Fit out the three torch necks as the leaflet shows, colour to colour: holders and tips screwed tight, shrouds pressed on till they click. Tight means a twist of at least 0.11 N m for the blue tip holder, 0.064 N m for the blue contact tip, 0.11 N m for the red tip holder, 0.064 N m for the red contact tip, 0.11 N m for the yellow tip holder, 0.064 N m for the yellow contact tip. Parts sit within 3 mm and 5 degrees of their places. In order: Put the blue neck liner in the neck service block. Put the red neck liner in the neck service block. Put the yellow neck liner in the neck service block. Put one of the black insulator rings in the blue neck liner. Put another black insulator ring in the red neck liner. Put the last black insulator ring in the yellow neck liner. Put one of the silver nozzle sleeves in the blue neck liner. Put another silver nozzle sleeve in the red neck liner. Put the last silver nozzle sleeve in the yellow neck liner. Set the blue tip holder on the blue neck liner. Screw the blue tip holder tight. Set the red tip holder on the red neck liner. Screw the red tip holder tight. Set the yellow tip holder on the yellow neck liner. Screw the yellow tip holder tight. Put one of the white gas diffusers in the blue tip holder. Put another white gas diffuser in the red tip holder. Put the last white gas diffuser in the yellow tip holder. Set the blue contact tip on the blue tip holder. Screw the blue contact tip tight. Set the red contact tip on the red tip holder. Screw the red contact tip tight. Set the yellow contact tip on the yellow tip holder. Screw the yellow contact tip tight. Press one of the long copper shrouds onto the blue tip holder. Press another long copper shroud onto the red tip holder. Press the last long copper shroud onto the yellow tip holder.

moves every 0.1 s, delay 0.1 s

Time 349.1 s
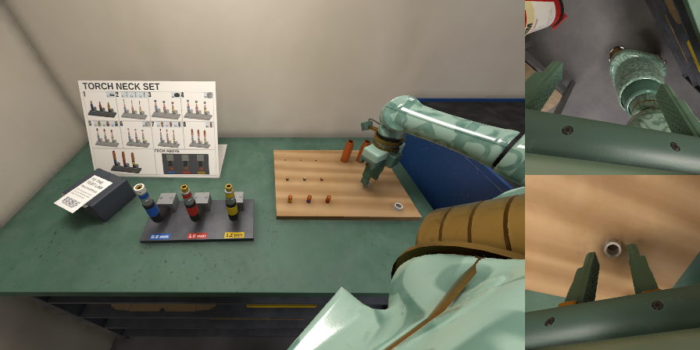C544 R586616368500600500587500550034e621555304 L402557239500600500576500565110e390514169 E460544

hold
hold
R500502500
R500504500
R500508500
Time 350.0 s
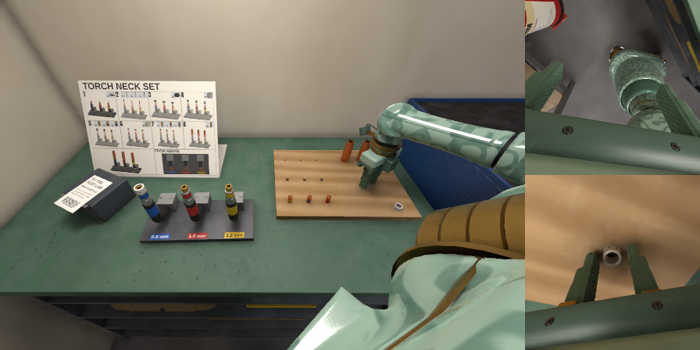C544 R586621368500600500587500550034e620554305 L402557239500600500576500565110e390514169 E460544

hold
hold
R500500500500500500477
hold
hold
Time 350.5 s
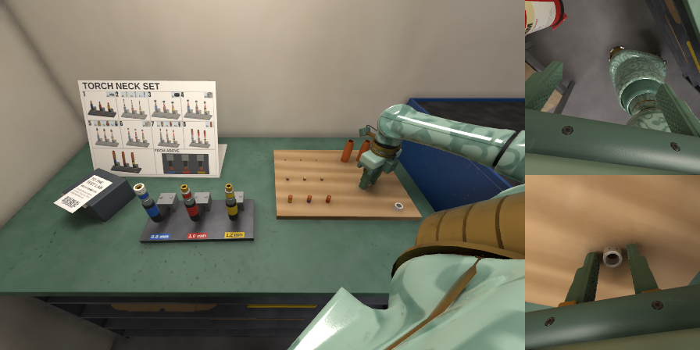C544 R586621368500600500587500550027e620553305 L402557239500600500576500565110e390514169 E460544

hold
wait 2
R500493500
R500485500
R497474498
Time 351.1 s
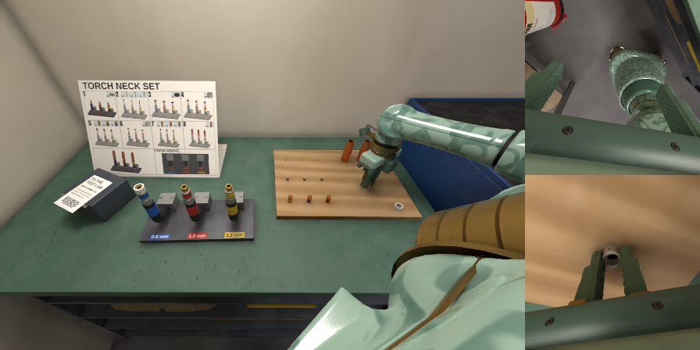C544 R586621368500600500587500550020e621553305 L402557239500600500576500565110e390514169 E460544

R490467496
R474469492500499500500e498495505
R458476487500497500500e495493511
R449481485499495500500e491490518
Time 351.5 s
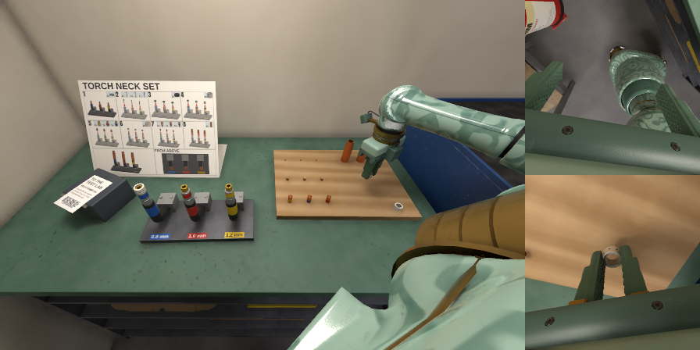C544 R583610367500600501587500550020e621551305 L402557239500600500576500565110e390514169 E460544

R447483484499493500500
R447483484499493501500
R448483483500493501500
R447483483500494501500
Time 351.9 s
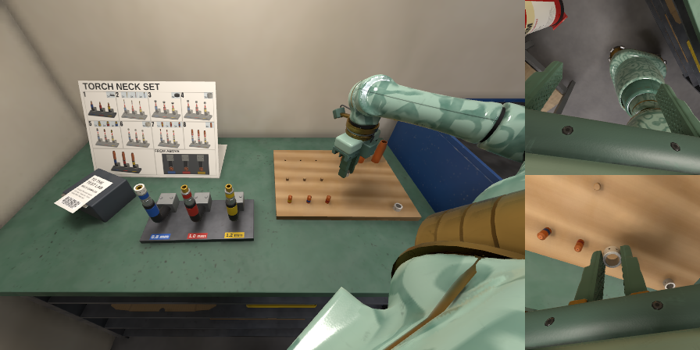C544 R559602360501600500582499558020e616546314 L402557239500600500576500565110e390514169 E460544

R447483483499494501500
R447483484499493501500
R447483484500493501500
R447483484500494501500
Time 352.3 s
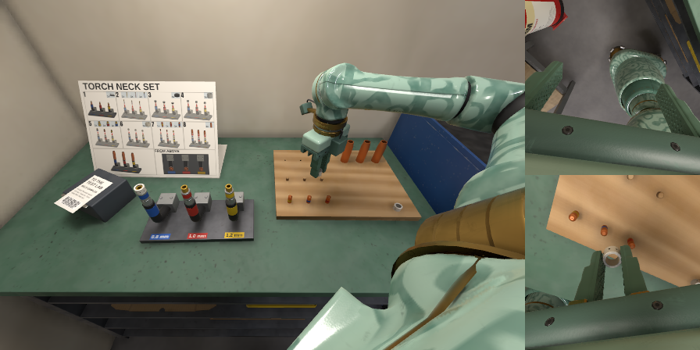C544 R537595353500600500576500565020e605538326 L402557239500600500576500565110e389514169 E460544

R447483483500494501500e459477526
R447483484500493501500e455475522
R447483484499493501500e452476519
R447483484499493502500e450477515
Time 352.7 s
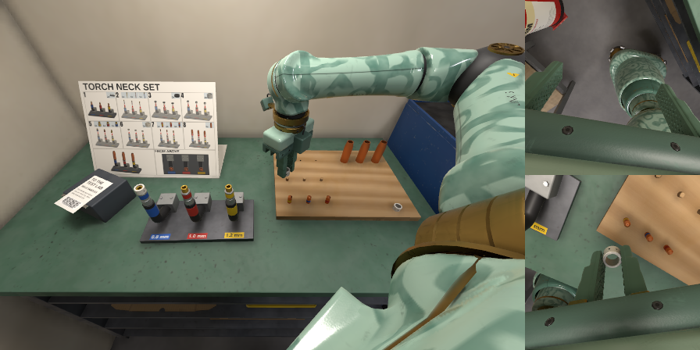C544 R518589347500600500570500571020e588529337 L402557239500600500576500565110e389514169 E460544

R447484484500494501500e449480512
R446484484500494501500e447480508
R447487483500494501500e446486505
R446490484500494502500e448487501
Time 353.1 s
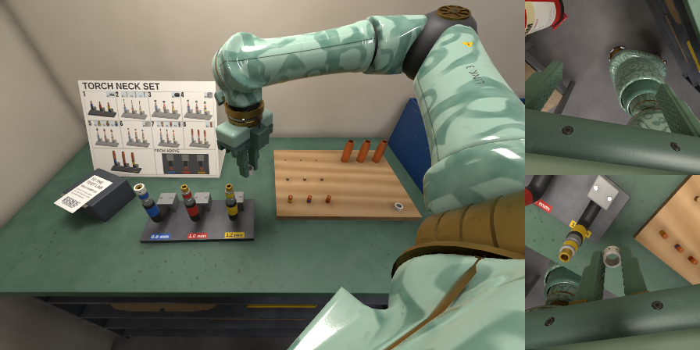C544 R496582339500600499563501577020e566520342 L402557239500600500576500565110e390514169 E460544

R446494484e447491498
R449496485500498501500
R456499487
R468502491
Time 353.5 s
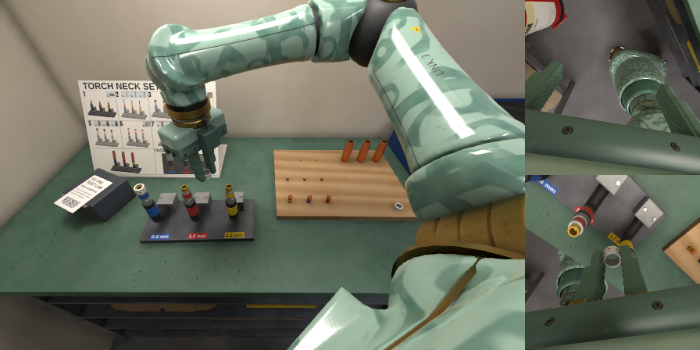C544 R472578332500600499558501582020e544516342 L402557239500600500576500565110e390514169 E460544

R481505494
R491504497
hold
hold
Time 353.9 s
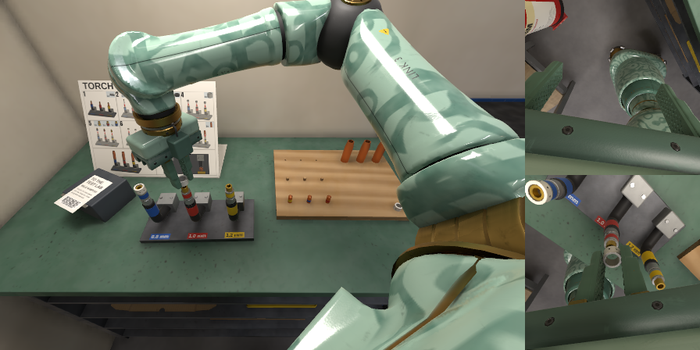C544 R463579329499600499558501582020e534516340 L402557239500600500576500565110e390514169 E460544

hold
hold
R501502500
R501504500
R501505500
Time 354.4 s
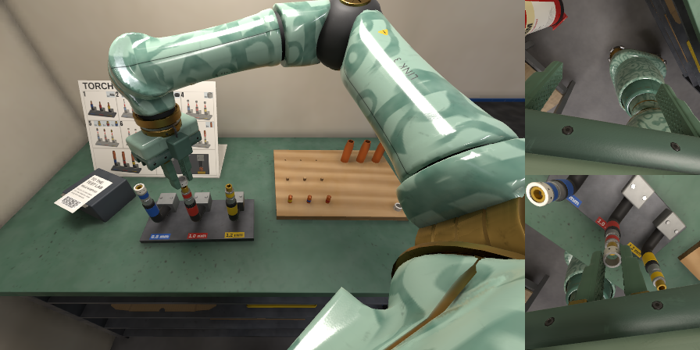C544 R462580329499600499558502582020e534516340 L402557239500600500576500565110e390514169 E460544

R500505499
R500504499
hold
hold
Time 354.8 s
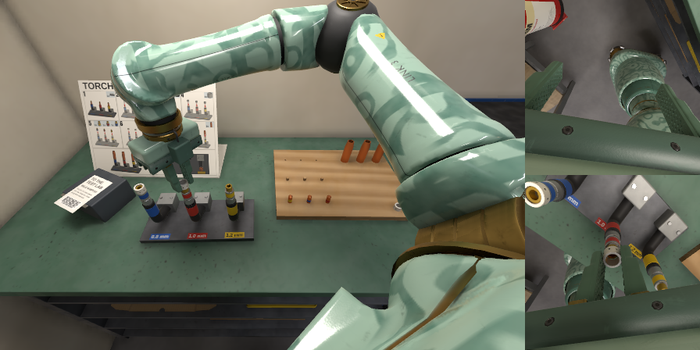C544 R462582329499600499558502582020e534518340 L402557239500600500576500565110e390514169 E460544

R501500500
R500501500
R500501500
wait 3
R501501499
R501503499
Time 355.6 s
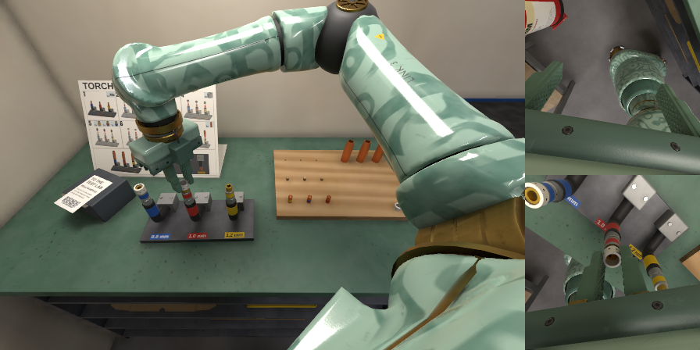C544 R462583329499600499558502582020e534518340 L402557239500600500576500565110e390514169 E460544

R501505500
R500505500
R500504500
R500503500
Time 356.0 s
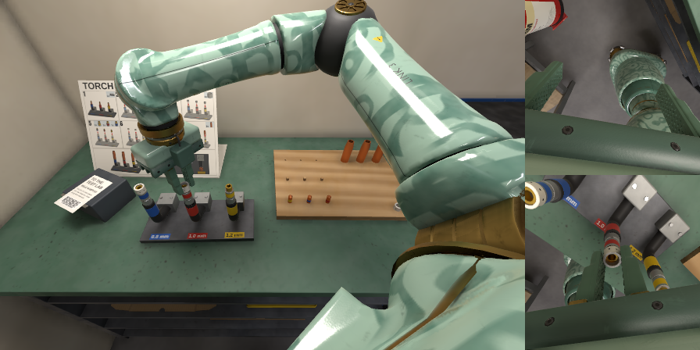C544 R462584329499600499558502582020e534519341 L402557239500600500576500565110e390514169 E460544

hold
hold
hold
R501501499500500500511
hold
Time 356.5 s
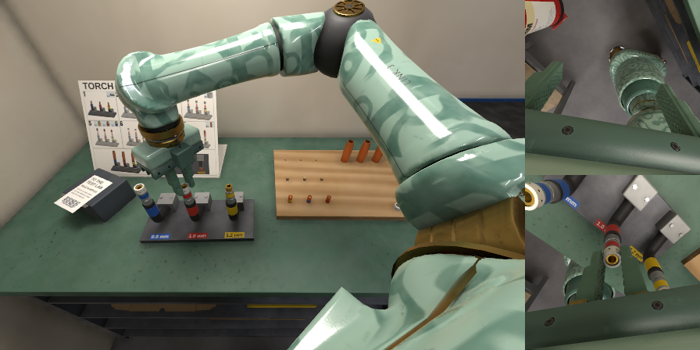C544 R462585329499600499558502582020e534519341 L402557239500600500576500565110e390514169 E460544

hold
R500499500
hold
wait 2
Re502506502
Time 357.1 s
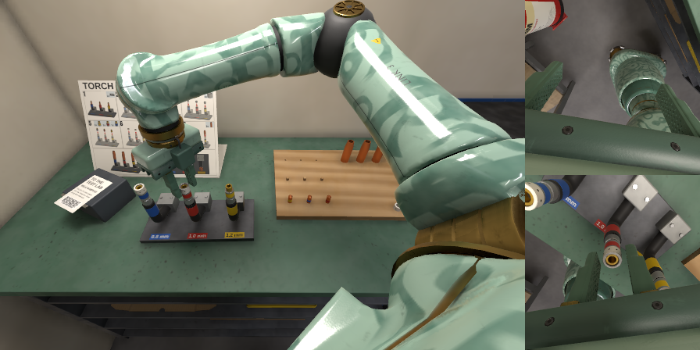C544 R462585329499600499558502582031e534519341 L402557239500600500576500565110e390514169 E460544

Re501519505
Re503529507
Re501532506
R500500500501500500500e499531504
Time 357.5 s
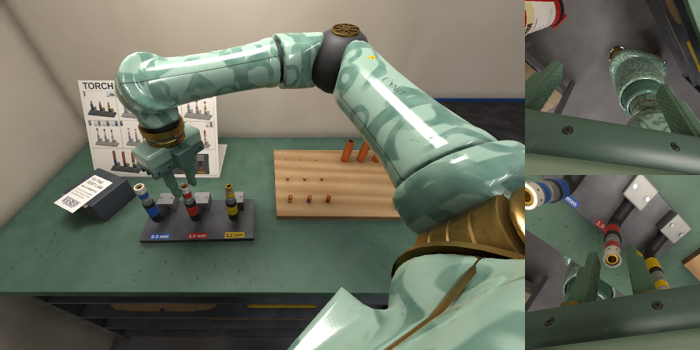C544 R462585329499600499558502582031e534526343 L402557239500600500576500565110e390514169 E460544

R500500499e498531502
Re498531501
hold
hold
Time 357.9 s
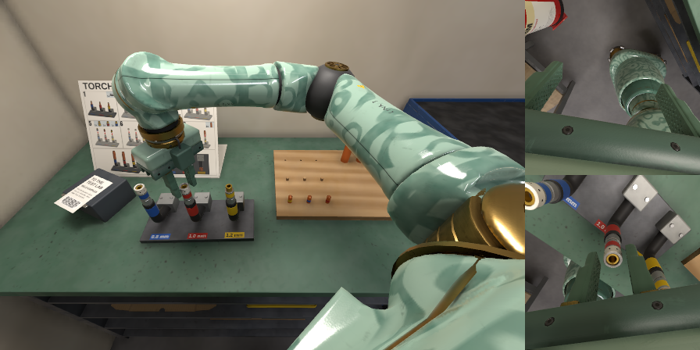C544 R462585329499600499558501582031e534539344 L402557239500600500576500565110e390514169 E460544

R500499500e500503500
hold
hold
R500493500
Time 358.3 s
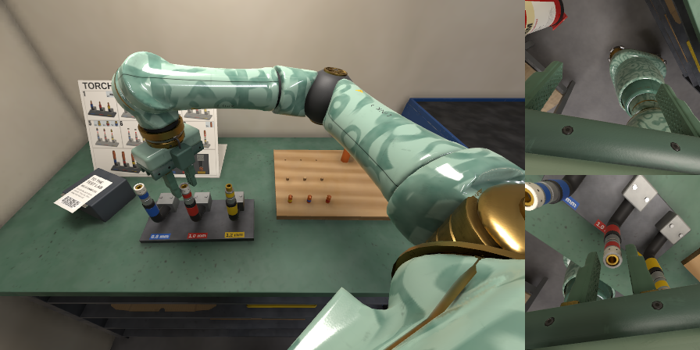C544 R462585329499600499558501582031e534541344 L402557239500600500576500565110e390514169 E460544

R503486500
R512482500
R525482502
R539489504500501500500
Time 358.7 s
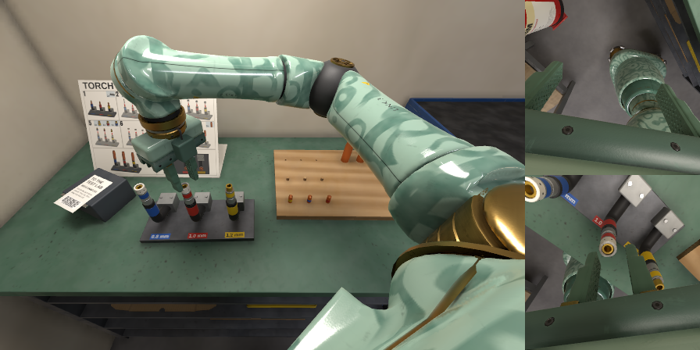C544 R466580329499600500558501582031e535538344 L402557239500600500576500565110e390514169 E460544

R550498506500503500500
R555503506499505500500
R555504506499506500503e555506498
R555506505500506499500
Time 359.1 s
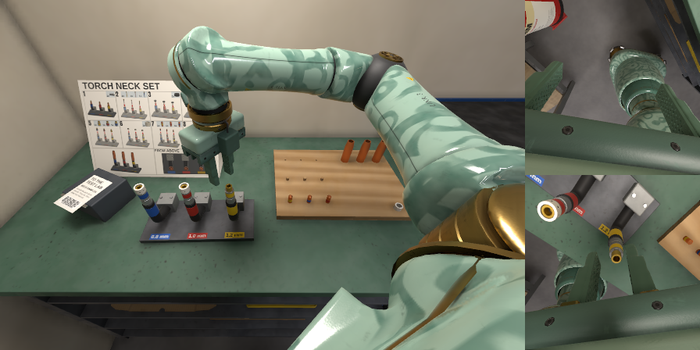C544 R486579332498600500562502579032e554536346 L402557239500600500576500565110e390514169 E460544

R556509505500506499500
R555513505499506499500
R554516506499506499500
R553518506500506499500
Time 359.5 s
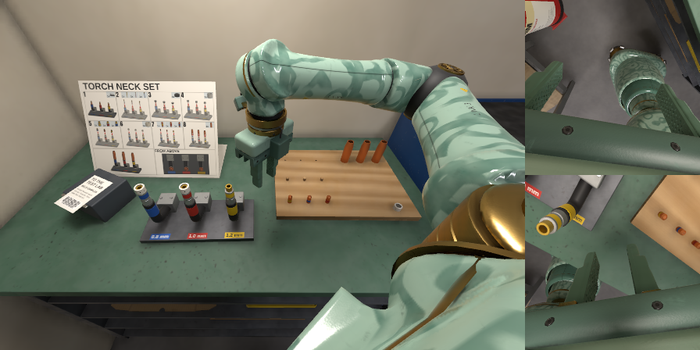C544 R505583334498600500567502574034e578539342 L402557239500600500576500565110e390515169 E460544

R553517505500506499500
R553517505500506499500
R553517505500506499500
R552517505500506499500
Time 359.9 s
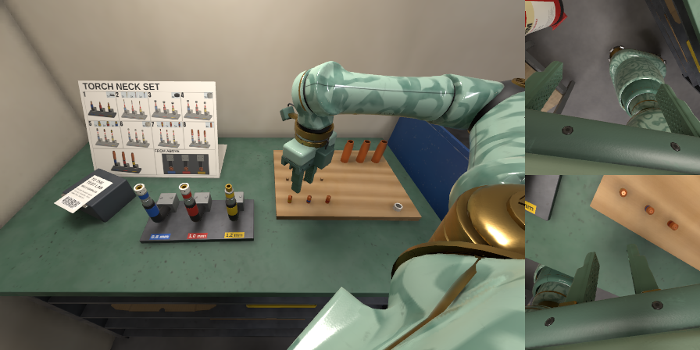C544 R527590337498600500574501568034e600541330 L402557239500600500576500565110e389514169 E460544

R553517505499506499500
R552517505499506499500
R552516505500506499500e527494459
R552516505500506499500e523496460
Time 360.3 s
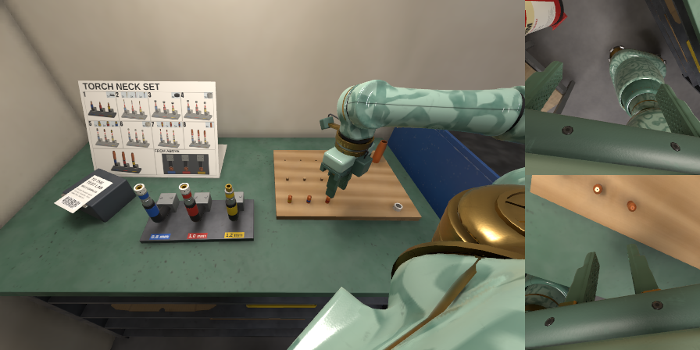C544 R551599340499600499580501560034e617537313 L402557239500600500576500565110e389514169 E460544

R552517506500506499500e520497461
R552517505500506500500e517497462
R552517505500506500500e514499465
R552516505501504499500e509500472
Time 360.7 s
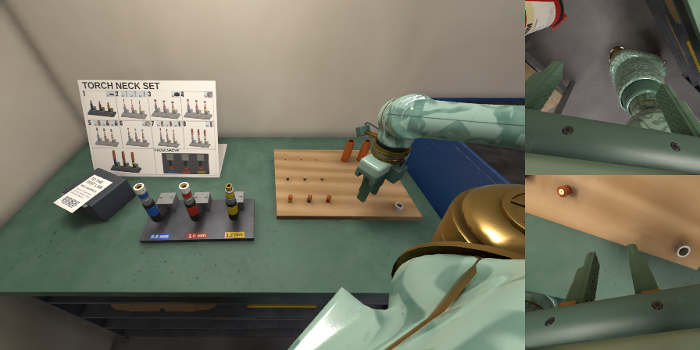C544 R573605342499600500585501553034e626536296 L402557239500600500576500565110e390514169 E460544

R551517505500503499500e507502476
R545516505e505504481
R539514504e504505485
R528512503e502505492
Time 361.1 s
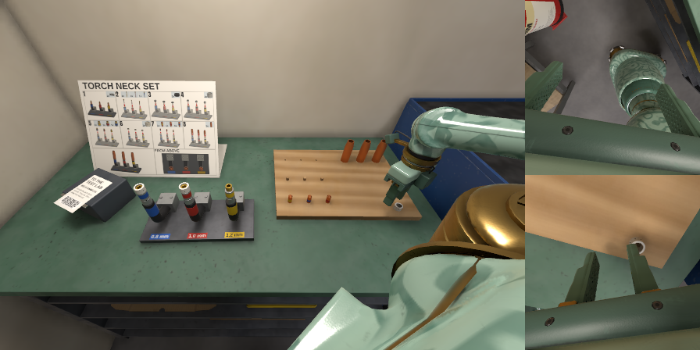C544 R591612345499600499587501550034e629537286 L402557239500600500576500565110e390514169 E460544

R517509502
R508505501
R502501500
hold
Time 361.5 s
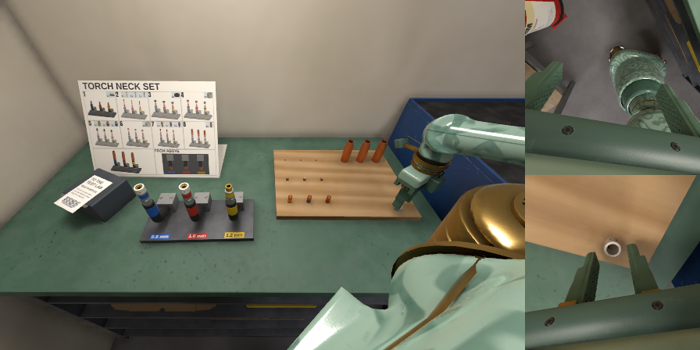C544 R600616346499600500587501550034e630538283 L402557239500600500576500565110e390514169 E460544

hold
hold
R500502500
R500505501
R500509501
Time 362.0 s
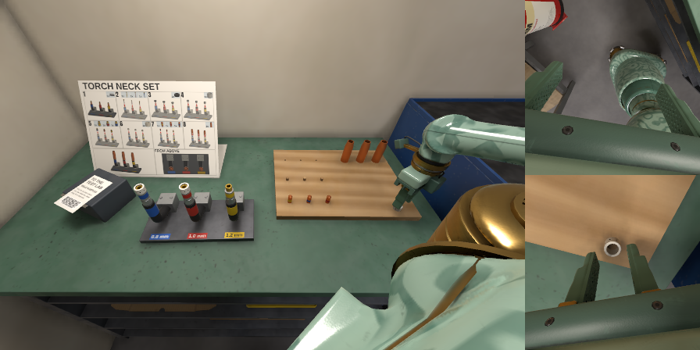C544 R600616346500600500587500550034e630538283 L402557239500600500576500565110e390514169 E460544

R500511501
R500510500
R499507500
hold
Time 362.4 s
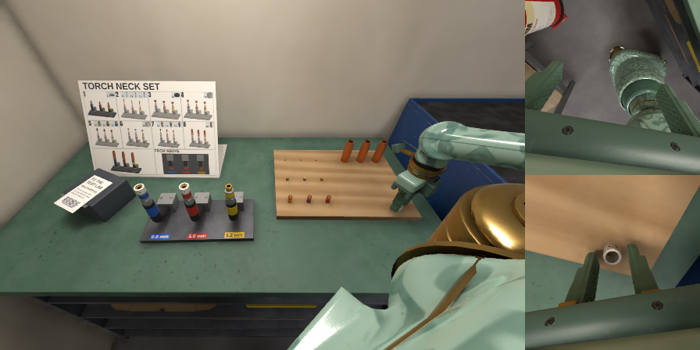C544 R600621346500600500587500550034e629539285 L402557239500600500576500565110e390514169 E460544

R500501500
hold
R500500499500500500477
hold
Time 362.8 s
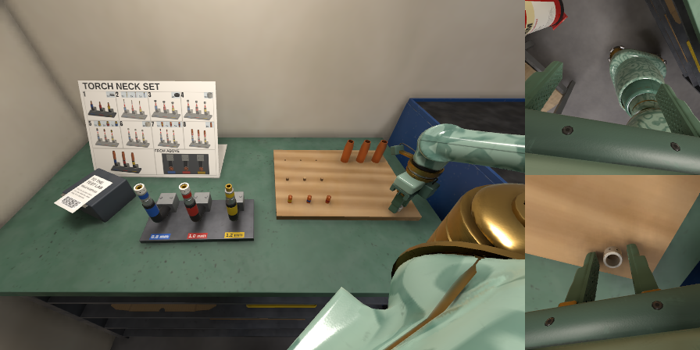C544 R600622346500600500587500550034e629539286 L402557239500600500576500565110e390514169 E460544

hold
hold
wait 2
R500493500
R500485500e501499495
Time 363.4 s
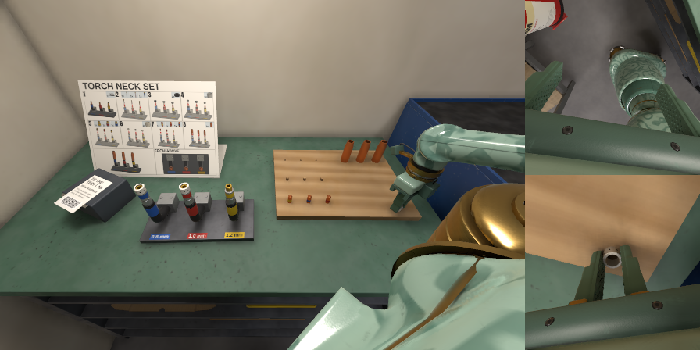C544 R600622346500600500587500550020e629539286 L402557239500600500576500565110e390514169 E460544

R497475499e501496494
R491468499e501492495
R475470496500498500500e499490503
R458476494500495500500e496492514
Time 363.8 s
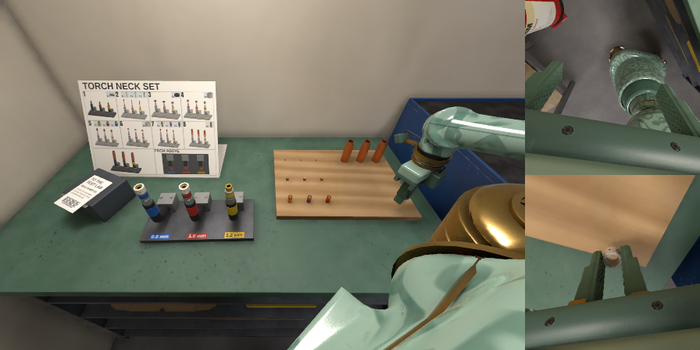C544 R597610346500600500587500550020e630537283 L402557239500600500576500565110e389514169 E460544

R449482494500494500500e494495522
R447484493500493501500e492497526
R446485493499493501500e490499532
R447485493499493501500e487501536
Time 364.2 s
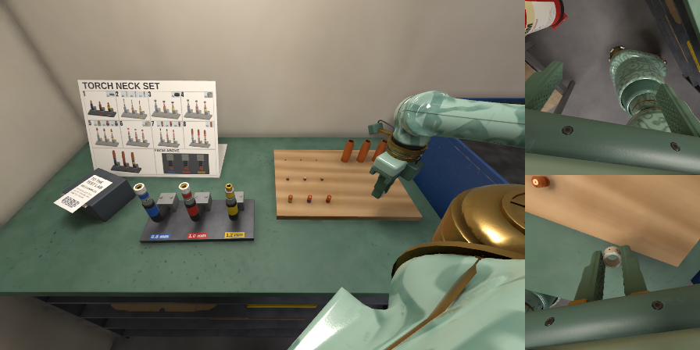C544 R576603342500600500582500558020e628534290 L402557239500600500576500565110e390514169 E460544

R446485493500493501500e484503538
R446485493500493500500e479506542
R446484493500493500500
R447484493500492501500
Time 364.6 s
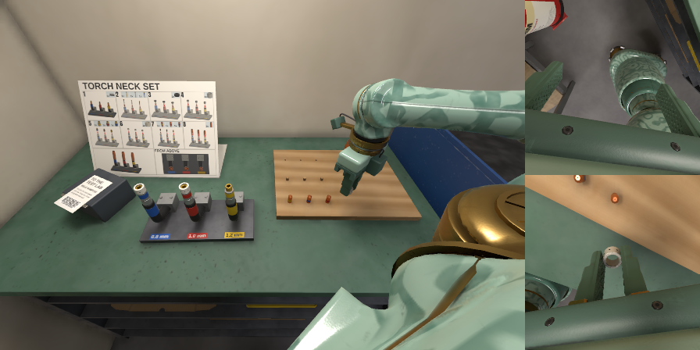C544 R553596339500600500575500566020e621536307 L402557239500600500576500565110e390514169 E460544

R447485493500492501500
R447485493500493501500
R446485493500493501500
R446485493500493501500
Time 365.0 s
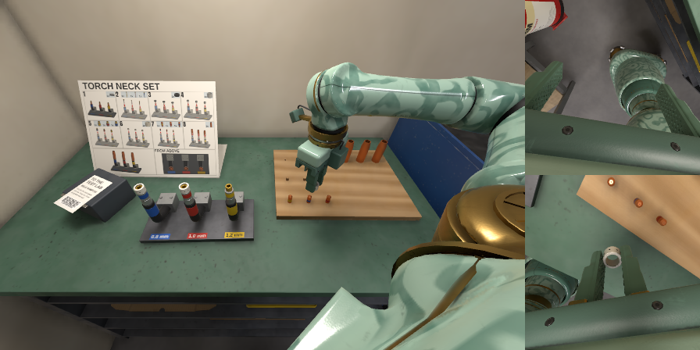C544 R534591337499600500569501573020e606540326 L402557239500600500576500565110e390514169 E460544

R446484493500493501500e446502534
R447484493500493501500e445496528
R446484493501494501500
R447485493500495501500
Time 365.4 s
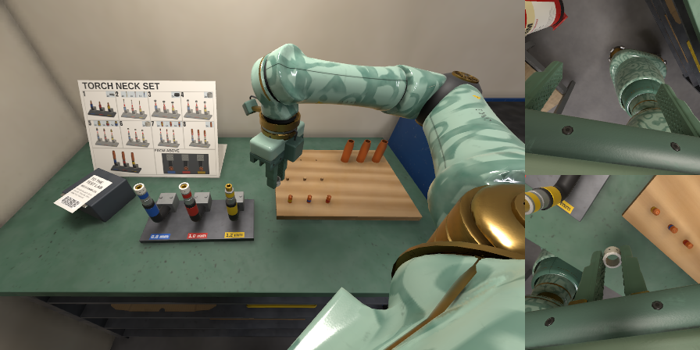C544 R509583333499600499560501580020e583541340 L402557239500600500576500565110e390514169 E460544

R452488493
R458491494
R470497496
R481502497
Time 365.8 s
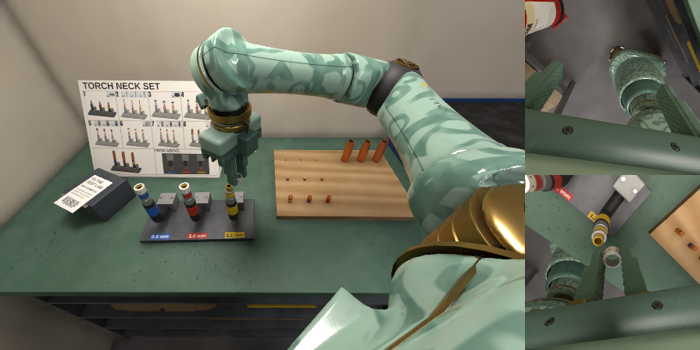C544 R489579330499600499557501582020e562538346 L402557239500600500576500565110e390514169 E460544

R492503499
hold
R501500500
hold
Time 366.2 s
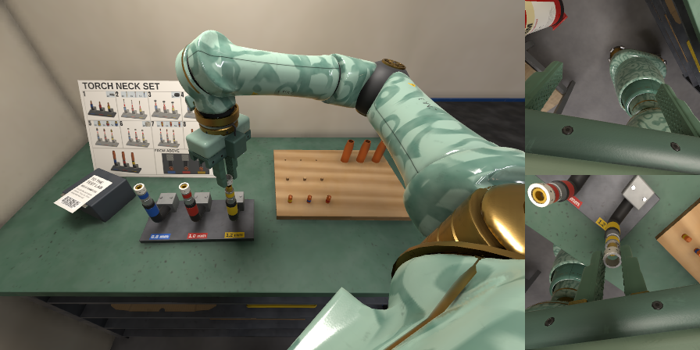C544 R486579330498600499557502582020e557539346 L402557239500600500576500565110e390514169 E460544

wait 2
R500502500
R500504499
R500505499
R501504499501500500500
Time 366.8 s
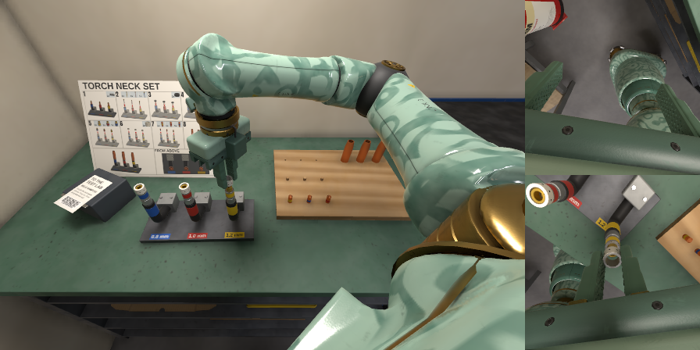C544 R486581330498600499557502582020e557539346 L402557239500600500576500565110e390514169 E460544

R501503500
hold
hold
R500500500
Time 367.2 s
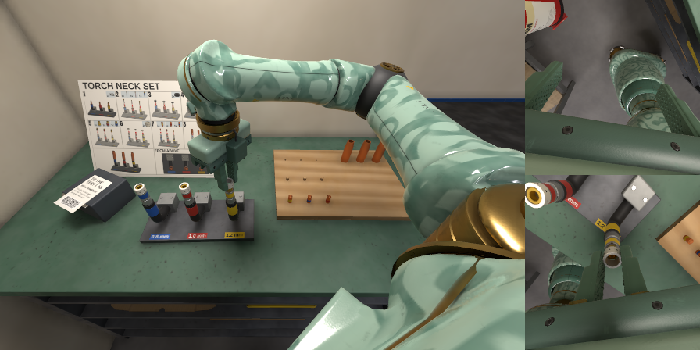C544 R486582330498600500557501582020e557540346 L402557239500600500576500565110e390514169 E460544

R500501500
hold
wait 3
R500502500
R500504500
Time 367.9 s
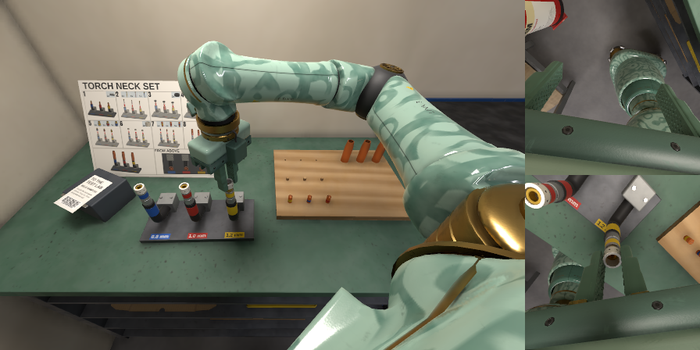C544 R486582330498600500557501582020e557540346 L402557239500600500576500565110e390514169 E460544

R500505499
R501505499
R501504500
R501503500
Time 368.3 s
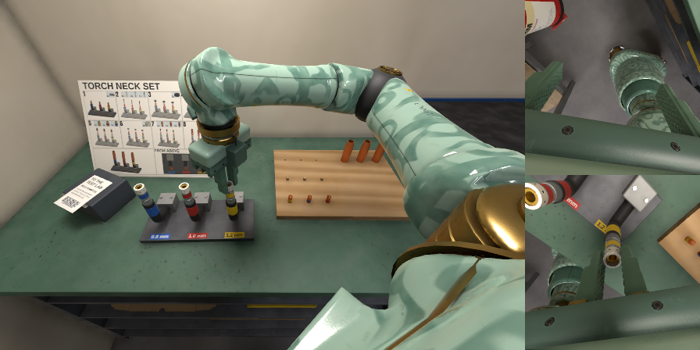C544 R486584330498600500558501582020e557542346 L402557239500600500576500565110e390514169 E460544

hold
hold
hold
R500501499500500500511
hold
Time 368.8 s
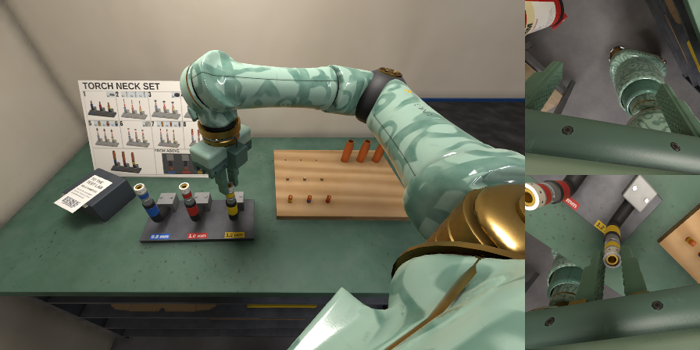C544 R486585330498600500558501582020e557542346 L402557239500600500576500565110e390514169 E460544

hold
hold
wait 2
R501493500
R503487501
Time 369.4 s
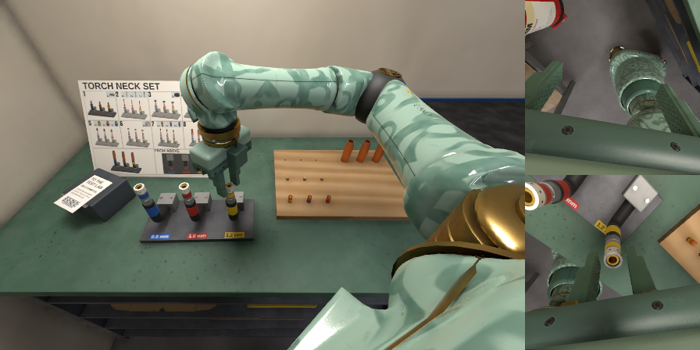C544 R486585330498600500558501582031e557542346 L402557239500600500576500565110e390514169 E460544

R513483505500502500500
R525486509500504499493
R537500515500508499500
R544515518500511499500e547512491
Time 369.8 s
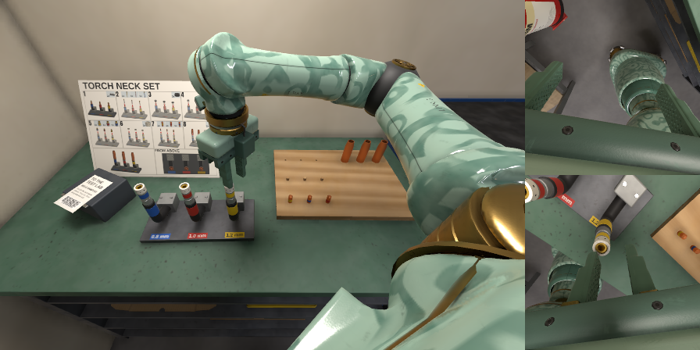C544 R490580331498600500559501581030e562538346 L402557239500600500576500565110e390514169 E460544

R546526518499513499500
R545530517500513499500
R544532517500513499500
R543532517500513499500
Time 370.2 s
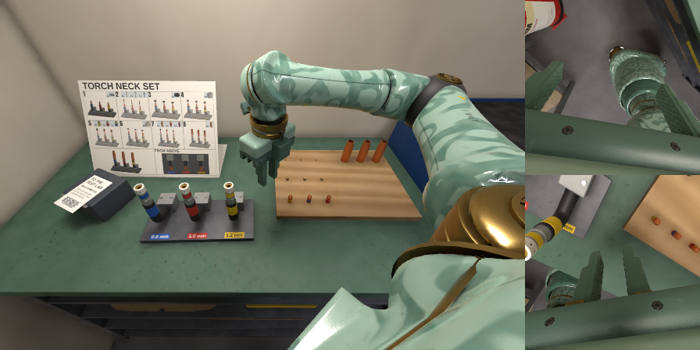C544 R509589339499600500573501569024e582543340 L402557239500600500576500565110e390514169 E460544

R543533517500513499500
R542532516501512500500
R538530515501509500500
R532526512500505500500
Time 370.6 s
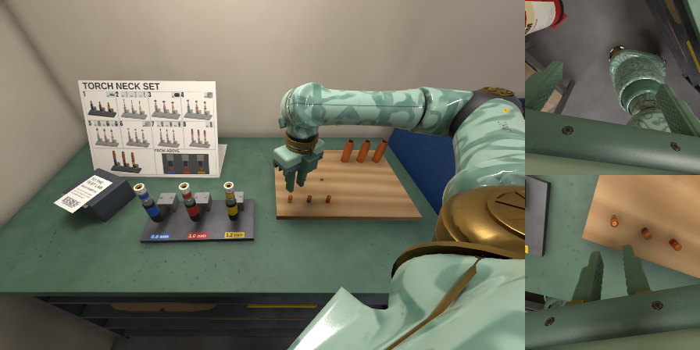C544 R525601346500600500583500556024e598545332 L402557239500600500576500565110e390514169 E460544

R523520509
R514513505
R506506502
R502502500
